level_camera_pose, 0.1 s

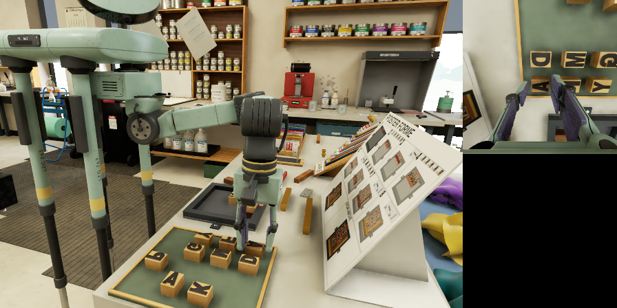R 55 329 497, 0 100 0, -95 0 31, 41. Base. Camera 365, 0 29 96, 100 -2 0
R514582374500600500405500531041 B500500500

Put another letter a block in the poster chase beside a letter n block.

R514582374500600500405500531028
